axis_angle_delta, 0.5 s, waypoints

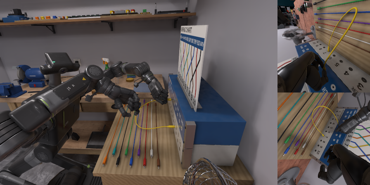R 541 -216 195, 56 -61 -56, 55 78 -31, 12, tips 17 28 107, 18 66 108, 7 43 74, -10 40 66, -21 39 60. L 698 30 143, 81 14 -57, 6 95 31, 1, tips 18 -35 106, 18 -57 108, 6 -45 62, -10 -43 55, -22 -42 50. Base. Camera 612 -694 513, -9 91 -41, 100 8 -4

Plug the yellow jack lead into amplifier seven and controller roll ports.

right position: 0.0 0.0 0.0; thumb: 0.0 0.0 0.0; index: 0.0 0.0 0.0; middle: 0.0 0.0 0.0; ring: 0.0 0.0 0.0; little: 0.0 0.1 -0.1
left position: 0.4 0.1 -0.1; rotation: -0.53 0.48 0.70 0.7; gripper: 0.0; thumb: 0.1 -1.3 -0.7; index: 0.2 1.1 -0.6; middle: 0.0 0.0 0.0; ring: 0.0 0.1 0.1; little: 0.0 0.0 0.0
base: 0.0 0.0 0.0
